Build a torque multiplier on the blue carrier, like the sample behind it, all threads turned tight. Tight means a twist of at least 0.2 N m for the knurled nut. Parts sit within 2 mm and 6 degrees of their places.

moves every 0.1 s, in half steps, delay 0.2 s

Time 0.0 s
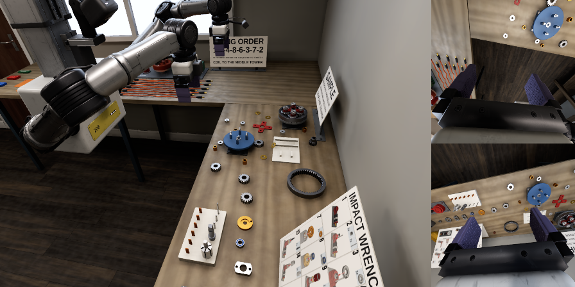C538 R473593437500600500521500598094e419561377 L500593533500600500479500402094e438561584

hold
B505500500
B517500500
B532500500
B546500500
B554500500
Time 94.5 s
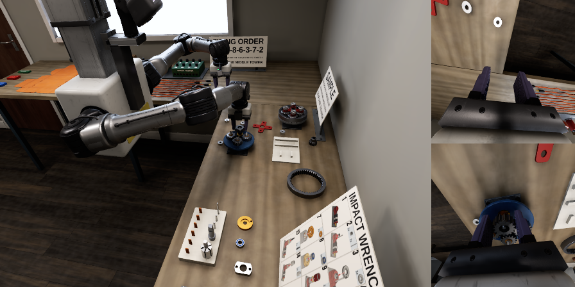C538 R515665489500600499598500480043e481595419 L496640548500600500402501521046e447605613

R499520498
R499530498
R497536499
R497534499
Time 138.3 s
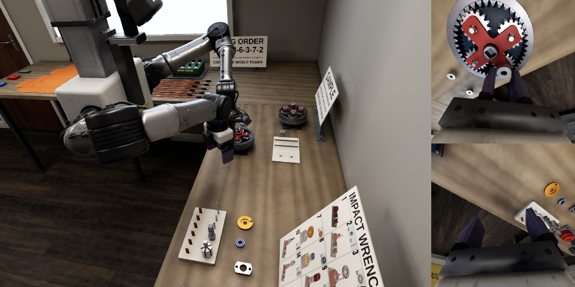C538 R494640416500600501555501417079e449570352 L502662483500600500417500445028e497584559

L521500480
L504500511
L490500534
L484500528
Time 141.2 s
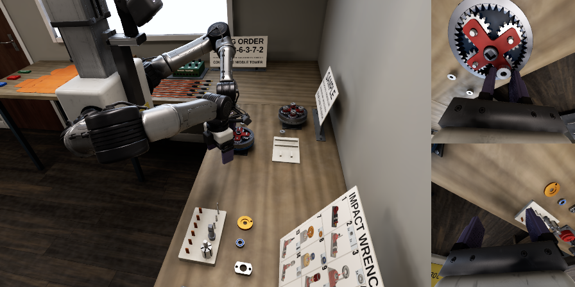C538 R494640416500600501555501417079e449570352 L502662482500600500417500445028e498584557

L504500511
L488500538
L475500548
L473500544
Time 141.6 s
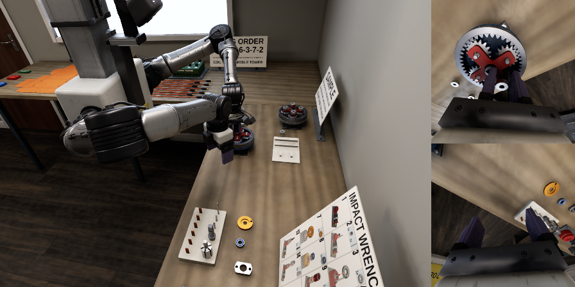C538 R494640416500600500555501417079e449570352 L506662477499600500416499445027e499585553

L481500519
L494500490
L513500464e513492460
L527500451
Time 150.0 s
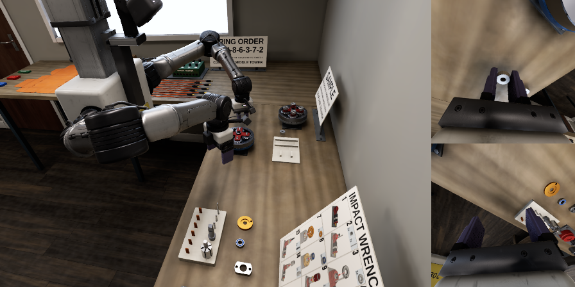C538 R494640416500600501555501417079e449570352 L519672518501600500403500475023e483599587

L486434422501414502500e528454446
L485460420500410500500e531464439
L487484419500408500500e534476433
L487496419498408501500e534480428
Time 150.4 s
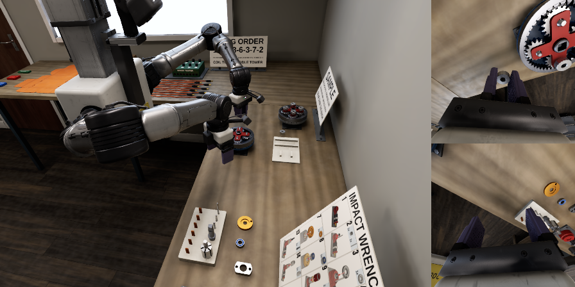C538 R494640416500600501555501417079e449570352 L516656503500600501433501426023e488588578

L487500419498408501500e530478426
L485500420500408500500e526478423
L485500420500408500500e524480423
L487502424499412498500e520484425
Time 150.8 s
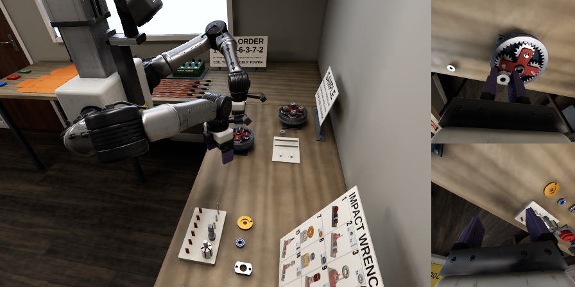C538 R494640416500600500555501417079e449570352 L513655486500600501495501400023e495583563

L490504441499432498500e513488441
L493506462500454500500
L496506481500476500500
L499506494
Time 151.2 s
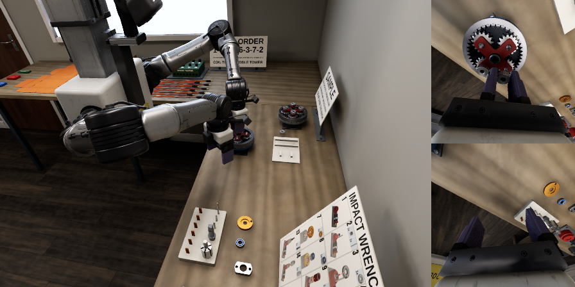C538 R494640416500600500555501417079e449570352 L511656471500600501549500413023e499580547

hold
hold
hold
L500506500
L500512500
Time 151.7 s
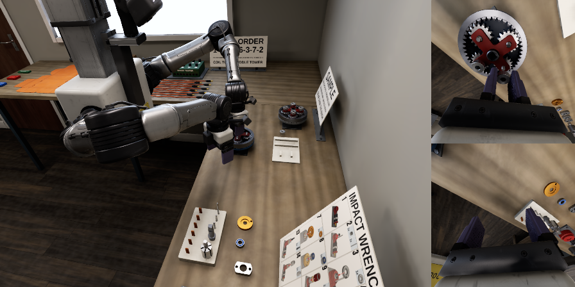C538 R494640416500600501555501417079e449570352 L510657470500600501555500416023e500580544

L500516500498500501500
L500516500
L501514502
L500510500500508500500
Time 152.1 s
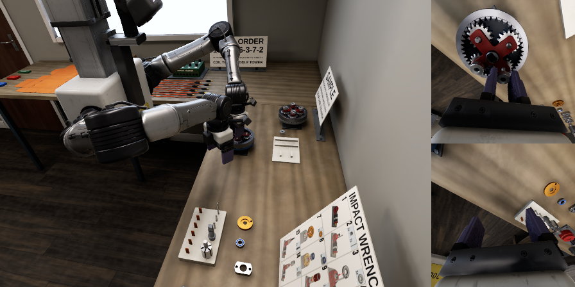C538 R494640416500600501555501417079e449570352 L510659470500600500555500416023e500581544

L500504500500544500500
L500502500500584500500e503510501
L500502500500602500500
L500502500500606500500
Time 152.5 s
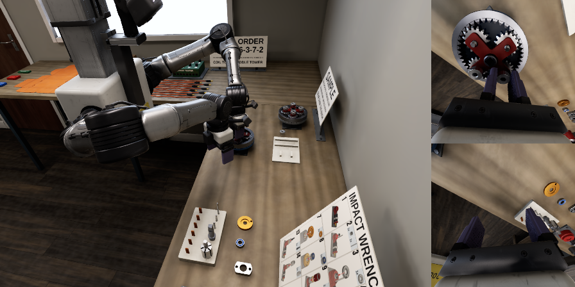C538 R494640416500600501555501417079e449570352 L511661470500600500543500410023e501583545

L500502500500606500500e503514505
L500502500500606500500
L500502500500608500500
L500502500500600500500e502512503
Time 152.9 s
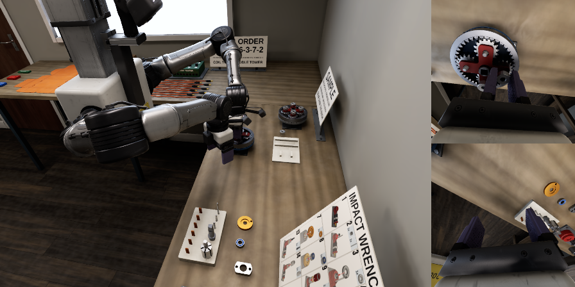C538 R494640416500600501555501417079e449570352 L511661470500600500469500405023e501586546

L500498500500564500500
L500496500
hold
L500494500
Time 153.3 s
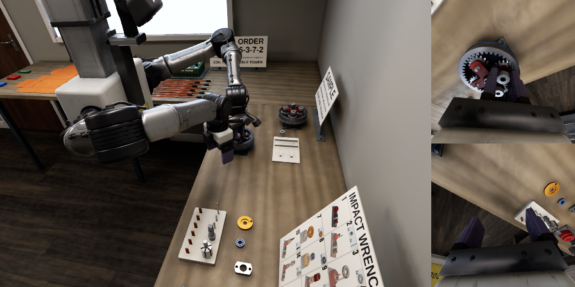C538 R494640416500600501555501417079e449570352 L511661470500600500417500444023e502588547

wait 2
L500496500
L500498500500500500510
L500500500500500500503
L501500502
L505504504
L505508509
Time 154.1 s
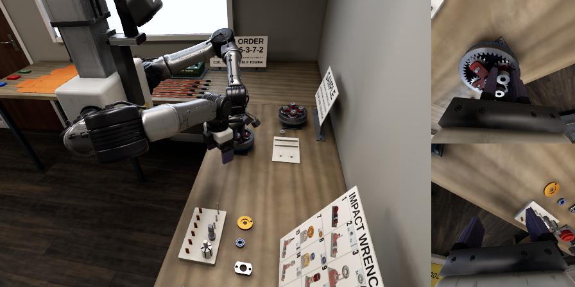C538 R494640416500600501555501417079e449570352 L511661470500600500416500446025e502588547

L492508521
L479504531
L481502519
L493502492
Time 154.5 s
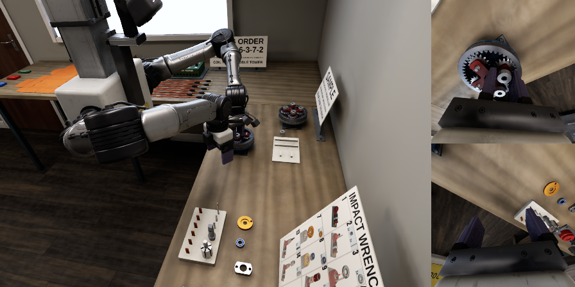C538 R494640415500600500555501417079e449570352 L509662472500600500416500446026e502589548

L513502464
L526500450
L526500458
L520500479
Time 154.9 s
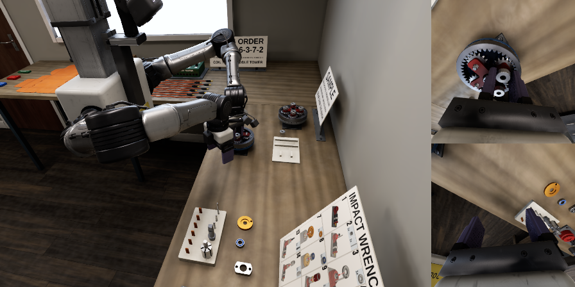C538 R494640416500600501555501417079e449570352 L510662470500600501416500445027e502589548

L504502511e497496511
L488502538e491494536
L475500548e487492545
L471500545
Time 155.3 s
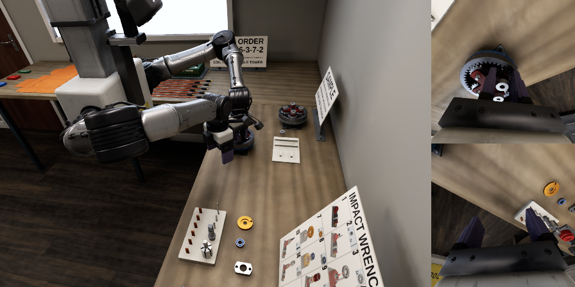C538 R494640416500600500555501417079e449570352 L512662468500600500416500446027e503590544

L481500519
L494500490
L512500462
L526500450
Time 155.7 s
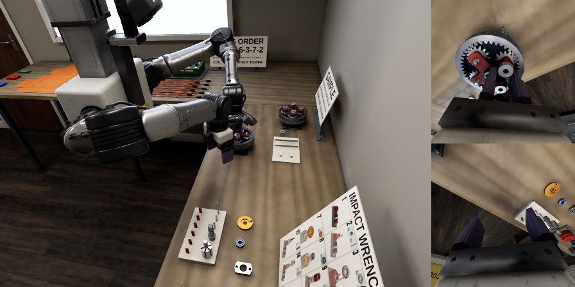C538 R494640416500600501555501417079e449570352 L508662474500600500416500445026e501588551

L528500457
L520500479
L504500511
L489500539
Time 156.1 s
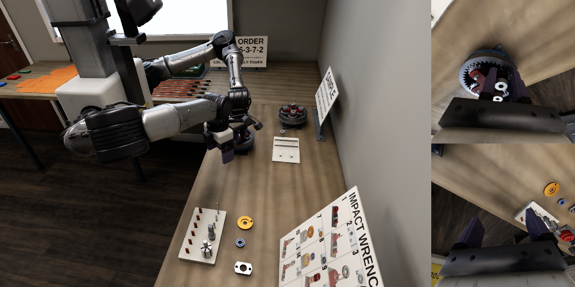C538 R494640416500600500555501417079e449570352 L513662466500600500416500445026e503590543

L475500548e487490545
L471500545e487486536
L481498519e494492513
L494498490
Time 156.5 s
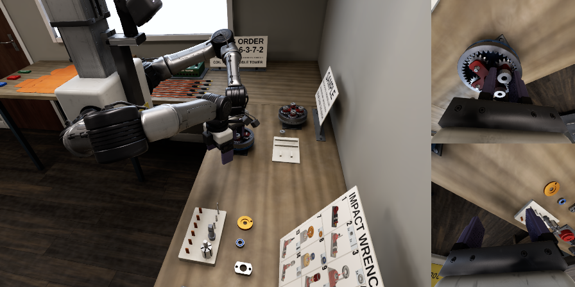C538 R494640416500600501555501417079e449570352 L509662472500600500416500446027e502589548

L512500462
L526500450
L528500457
L523500479
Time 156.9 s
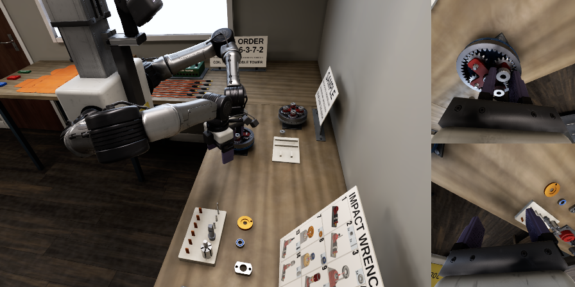C538 R494640416500600501555501417079e449570352 L510662470500600501416501445027e502588548

L504500511
L488500538
L473500549500500500500
L471500545e487490540
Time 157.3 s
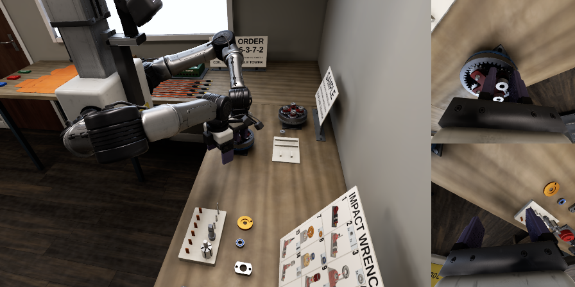C538 R494640415500600500555501417079e449570352 L512662468500600500416500446027e503590544

L481500519
L496500489
L513500464
L527500451
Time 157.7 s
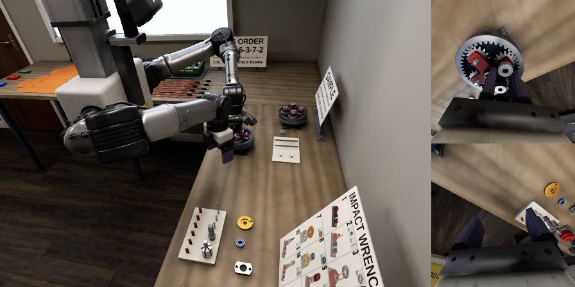C538 R494640416500600501555501417079e449570352 L508662474500600500416500445026e501588551

L526500458
L520500479
L504500511
L490500534
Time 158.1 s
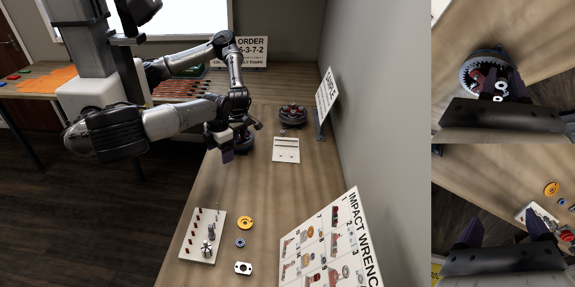C538 R494640416500600500555501417079e449570352 L513662466500600500416500445026e503590543

L484500528
L491500512
L497500502
hold
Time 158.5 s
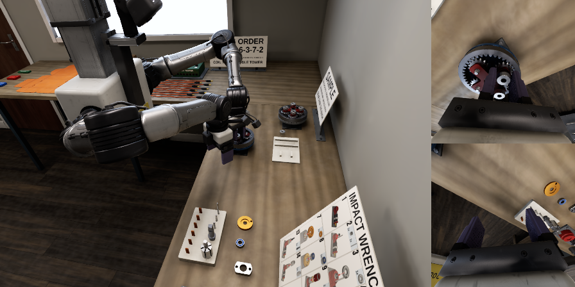C538 R494640416500600501555501417079e449570352 L511662470500600500416500446026e502590547

hold
L504500502
L507500508
L493500520e494494517
L479500531e490488527
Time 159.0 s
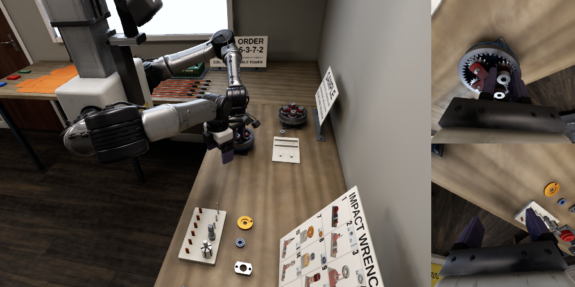C538 R494640416500600501555501417079e449570352 L511662470500600500416500446027e502590547

L481498519
L494498490
L512500462
L527500451
